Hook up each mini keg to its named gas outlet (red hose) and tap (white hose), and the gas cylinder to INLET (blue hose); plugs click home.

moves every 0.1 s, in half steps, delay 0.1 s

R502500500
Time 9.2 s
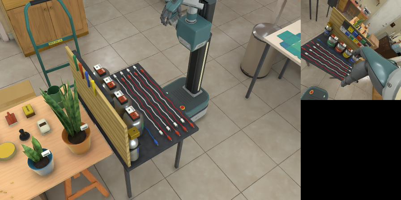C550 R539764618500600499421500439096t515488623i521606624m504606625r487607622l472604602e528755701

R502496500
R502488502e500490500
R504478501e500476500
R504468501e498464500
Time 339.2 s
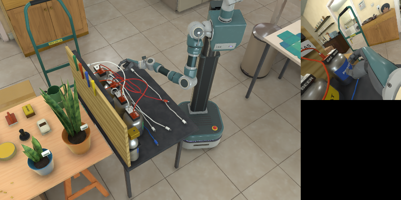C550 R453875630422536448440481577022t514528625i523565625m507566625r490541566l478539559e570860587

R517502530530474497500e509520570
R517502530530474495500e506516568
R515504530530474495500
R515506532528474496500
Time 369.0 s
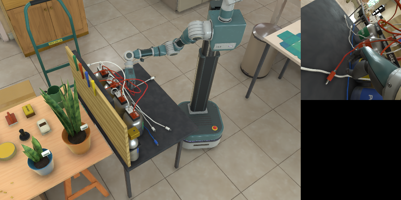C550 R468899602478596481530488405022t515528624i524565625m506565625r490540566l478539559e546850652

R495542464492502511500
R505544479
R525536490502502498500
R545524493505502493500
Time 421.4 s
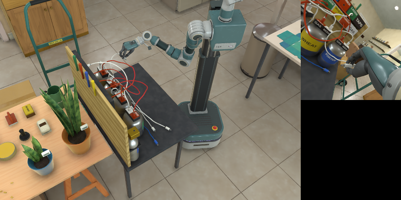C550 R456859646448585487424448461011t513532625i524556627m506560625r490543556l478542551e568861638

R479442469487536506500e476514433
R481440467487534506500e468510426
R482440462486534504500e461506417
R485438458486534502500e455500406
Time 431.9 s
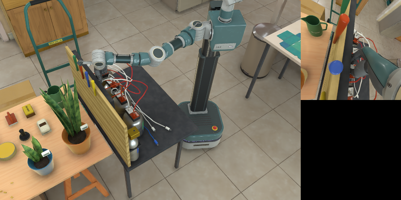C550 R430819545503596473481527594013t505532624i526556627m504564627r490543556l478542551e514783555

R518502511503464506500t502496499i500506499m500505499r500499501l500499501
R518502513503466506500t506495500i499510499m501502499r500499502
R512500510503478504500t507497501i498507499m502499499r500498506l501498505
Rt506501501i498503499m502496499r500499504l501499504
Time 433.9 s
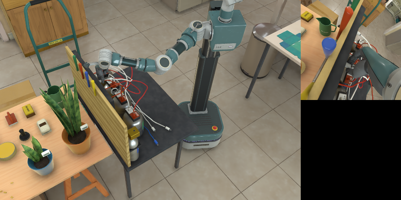C550 R433820547506597476457524587009t515531625i524556625m509553625r490540563l479540557e521790550

Rt504533486i496484493r500500497l500500498
R502496500
R499494494m495484491r500501497l500501498
R496494486
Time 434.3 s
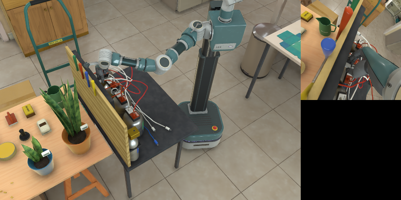C550 R433820547506597476457524587008t515531625i526555625m509554626r490540559l479540554e521790550

R493494483l500501498
R495496483i494483493r499501498l500501498
R497494480
R497494480
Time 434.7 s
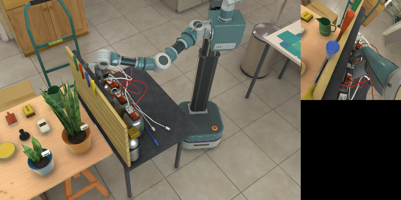C550 R432820546506597477458524588008t514532624i525556626m509554626r490541557l478542552e519788551

R494496485m496482491r500502499
R492498489
R494500489
R500502488
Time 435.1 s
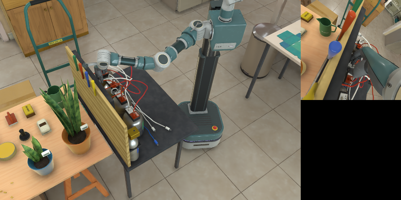C550 R431820545506597477458524588008t511534624i525558626m504556627r490543556l478542551e519788552

hold
R504500487e504490497
R504494501498498502500e503492495
R502490514
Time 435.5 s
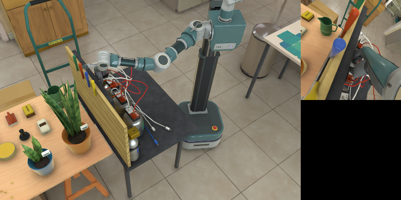C550 R432821544507597476458524587000t512540622i525558627m504552626r490543555l478542551e520788551

R500490516
hold
hold
hold
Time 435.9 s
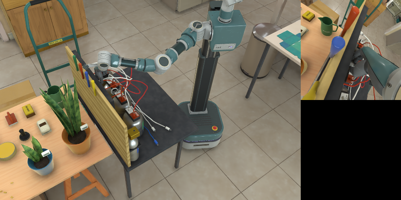C550 R432822544507597475457525587000t514539622i525557626m504549625r490543555l478542551e521789549

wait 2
R502490510t504521491i496484494m501489493r500500501
R502492510t503508497i498495497m501500497r500500503l500500502
Rt502492501i499507499m502515501r500498507l501498503
Rt501487502i499512500m502520502r500497508l501497507
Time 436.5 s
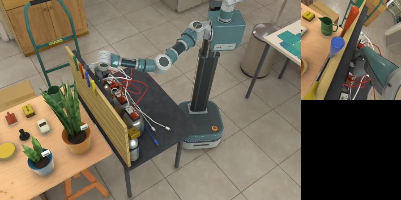C550 R432822544506597475457525587000t514538623i525556626m504550623r490543558l478542552e521789550

Rt501486501i500513500m501519501r500498506
R500498502t500490500i499507500m501509500r500499503
Rt500497500m500502500r500500502l500500502
R504498499t500501500m500499500
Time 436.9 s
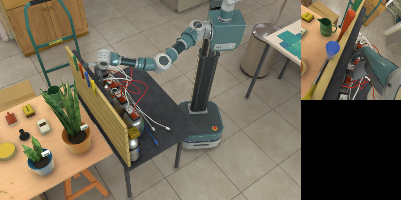C550 R431821546506597476457524587031t515523624i524569625m506570625r490540565l479539558e520788550

R504494501i500499500
R505490505m500499500
R512480514
R524470527
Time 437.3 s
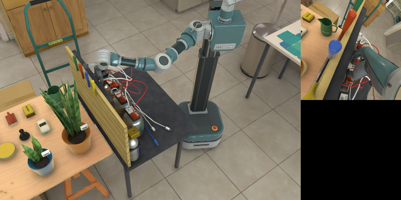C550 R432820546506597476457524587029t515525624i523568625m506569625r490540566l479539559e521788550

R547468541
R567474553
R582480558
R584486558
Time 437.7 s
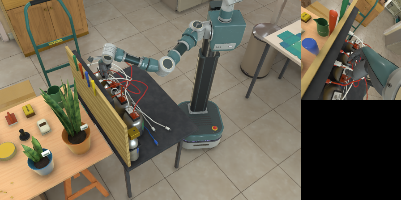C550 R442814554506597475457525587028t515525624i523568625m506568625r490540566l479539559e530793544

R557492540
hold
R503500506
hold
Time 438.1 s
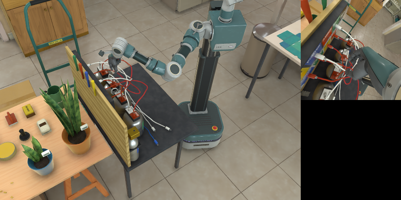C550 R451813560506597475457525587028t515525624i523568625m506568625r490540566l479539559e534796542

hold
hold
hold
hold
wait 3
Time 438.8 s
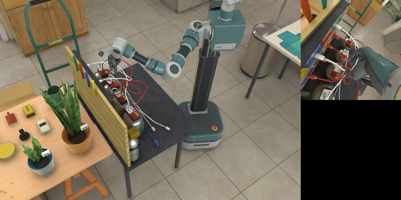C550 R451813561506597476457524587028t515525624i523568625m506568625r490540566l479539559e534796542

R534490487505490507500t500501500
R566480472512482514500t500507499i500497499m500497499r500500499
R579470462519480521500t500501500i500498500m500498500r499500500
R569464463522484525500t500504500m500498500r499500500
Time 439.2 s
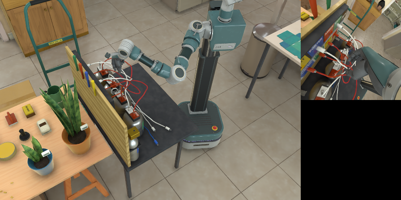C550 R461810556499599484447513584023t515529624i523566625m506566625r490540566l479539559e546802538

R558466467524484527500t501513497i499494499m500494498r500500498l500501498
R554468470524484527500t500501500i500499500m500499500r501500500l501500500
R556472469523486529500t501507498i500496499m500496499r501500499l501500499
R558474469521486531500t499493502i501503501m500502502r500500501l500500501
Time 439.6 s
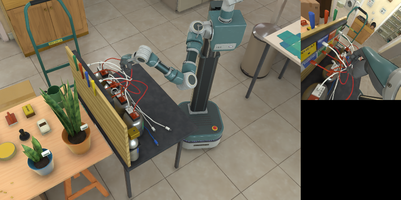C550 R472803550480598499438488577014t516534623i523563625m506563624r490540565l479539559e560813537

R558480469519484532500m500502501
R556486469517484532500
R554490470517484532500e539572541
R554494471515484532500e513584557
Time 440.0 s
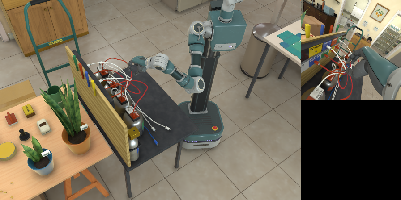C550 R482799543457590509435463567021t515529624i524566625m506565625r490540566l478539559e572826543

R554498471513482532500e492590570
R554502471511480533500e483584575
R554506471509480533500e485572575
R555508473507480533500e478564578
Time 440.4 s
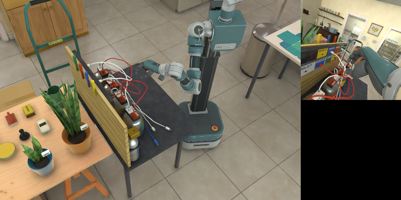C550 R492799537435576508439442554022t515529624i524566625m506565625r490540566l478539559e570844558

R557514473507478533500e462558583
R555520475505478532500e466552582
R553526476503476530500e476544581
R553528476499474531500e468536582
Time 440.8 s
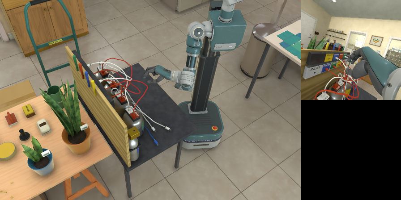C550 R503802531419558499447426542022t515529624i524566625m506565625r490540566l478539559e564855576

R555536477498472529500e469530586
R552542480498470525500e478526584
R550550480495468523500
R550556482495466519500
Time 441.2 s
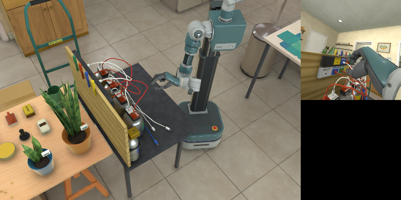C550 R512808525411543482454418534022t515529624i524566625m506565625r490540566l478539559e560859589

R548564485494464515500
R544568485496462511500
R539574488497460505500e489504585
R535578491498460498500
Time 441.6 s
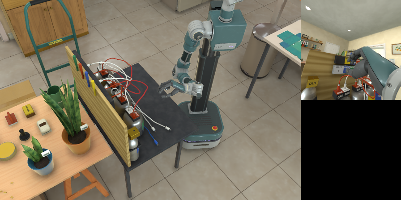C550 R522824520417532455454414523022t515529624i524566625m506565625r490540566l478539559e557863611

R532580495501462494500
R528580496505462491500
R522580499508464487500
R518578501512464484500
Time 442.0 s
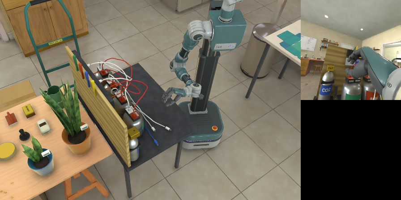C550 R528841518434538435444417507022t515529624i524566625m506565625r490540566l478539559e552861626

R515574504516466483500
R511570504520470483500e459474547
R509566505521472481500e457474539
R505564505523474480500e456472533
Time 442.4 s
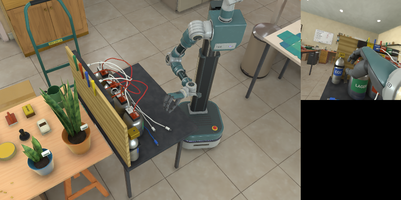C550 R531857518456554428435426483022t515529624i524566625m506565625r490540566l478539559e544856636

R503560508526476482500e456472527
R503556508526476484500
R505554505528478484500
R503552506530480485500
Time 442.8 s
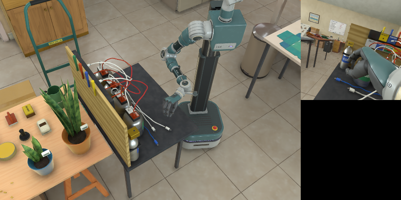C550 R533870519476571434432439459022t515529624i524566625m506565625r490540566l478539559e535850641

R503550506532480485500e440464493
R501548506532480487500e435460486
R501548506534482487500e438460477
R499548508536484486500e443462470
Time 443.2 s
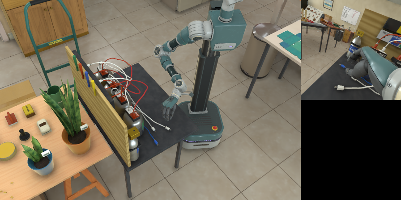C550 R533881521492587451434458438022t515529624i524566625m506565625r490540566l478539559e523843638

R499546508536488486500e446464464
R497546509537492488500e453468459
R497544509539494488500
R499546508537498488500
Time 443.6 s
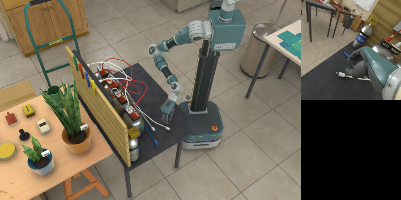C550 R533891523503597475436483425022t515529624i524566625m506565625r490540566l478539559e514836630

R499558508531500489500
R501566508523500492500
R501546506514500496500
hold
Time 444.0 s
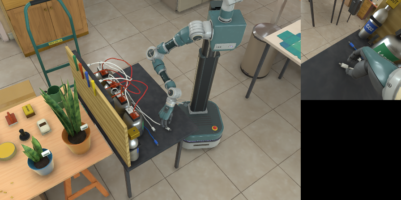C550 R533903525509599492436500423022t515529624i524566625m506565625r490540566l478539559e514838624

hold
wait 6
R500500500
hold
hold
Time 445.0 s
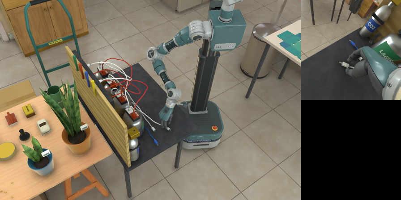C550 R533903525509599492436500423022t515529624i524566625m506565625r490540566l478539559e514838624

hold
R503512491
R502526484
R502534490
R502530500e508508497
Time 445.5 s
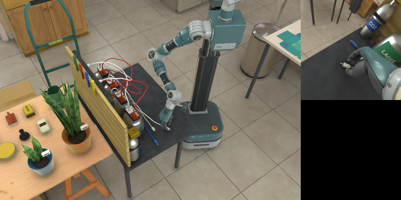C550 R533906523509599493436500423022t515529624i524566625m506565625r490540566l478539559e516840622

R501518504
R501508504
hold
hold
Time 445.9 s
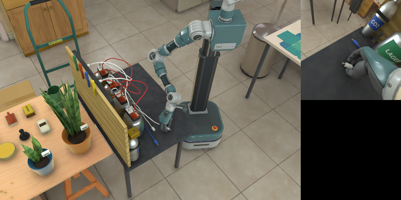C550 R533909522509599492436500423021t515529624i524566625m506564624r490540566l478539559e517841622

R501510506t500506500i500495500m500497501
R501512508
Ri500494500m500497501
R501514506t500507500i500494500m500496501
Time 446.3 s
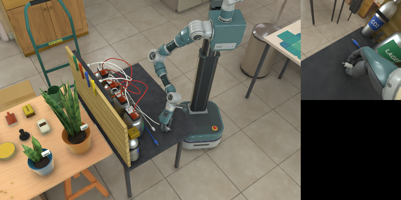C550 R533909523509599492436499423016t515531625i524561625m506562625r490540566l478539559e517841622

Rt500502500i500494500m500501501
Rt501514496i499495498m500496499r500500499l501500499
Rt502527489i497490495m499491495r500500497l501500497
Rt504536483i496485493m499486493
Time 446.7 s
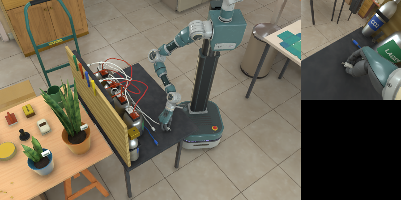C550 R533909523509599492436500423013t515532625i524559626m506561625r490540565l479539559e517841622

Rt504534484i497484493r500500497l501500497
Ri497482493m500486494r500500497
Rl500500498
Rr500500497l500500498
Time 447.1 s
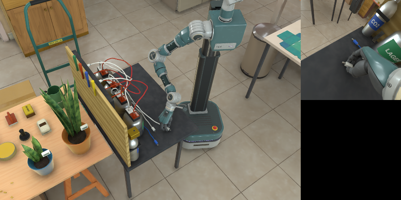C550 R533910523509599492436500423011t515535624i523560626m506561624r490540561l479539555e517841622

hold
R501512504t503531486m499487495r500501497l500501498
R500504500t503528488i498484494m499488496l500501498
R500496498t502526489i498485494m499489496
R502486498t502525490i499486495m499490496r500501499l500501499
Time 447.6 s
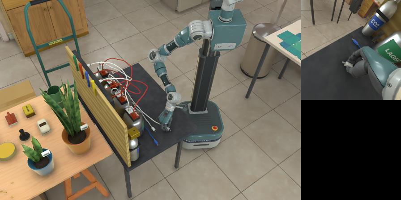C550 R533910523509599492436500423011t515534624i523560626m507560624r490541558l479540552e516841622

R502478498t502524491
R502482502t502520493i498488496m499491497r499501499l500501499
Rt501516494i498491497m499493497r499501499
R502498502
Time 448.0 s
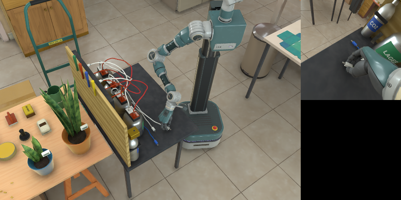C550 R533907522509599492436500423011t515534625i524559626m507561625r490542557l478541551e515840622

Rt501516495r500501499
R501494504498500500500m499494497
R497474519492502501500
R493452533483506505500
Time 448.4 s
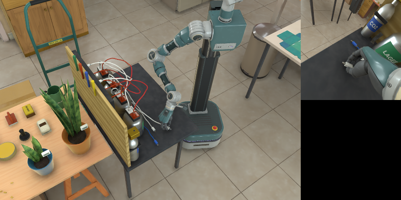C550 R533906522509599492436500423012t515533625i524559626m506561625r490543556l478542551e515840622

R493450535475512506500
R497462531469516507500t502517494e524504567
R500470528467518507500t502519493i498490496m500492497
R500472528467520509500t503521492i498489496m500491496
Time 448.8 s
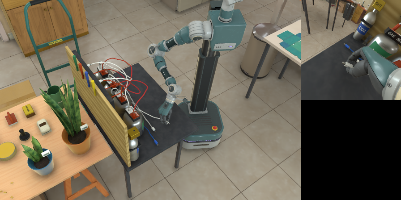C550 R531897528504597475430485430012t515533625i524559626m506561625r490543556l478542551e517838634

R500472526467520511500t503522492
R500470526467520511500
R500470524469522511500e569522552
R502466524470522513500e569522542
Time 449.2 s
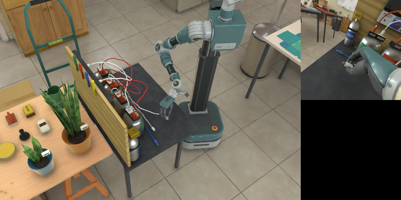C550 R530890534491587451423463448011t515534624i524559626m507561625r490543556l478542551e533844651

R501464522470522515500e570520534
R501460522470524515500e569518528
R503456520472524514500e564518519
R503454520474526516500e558518511
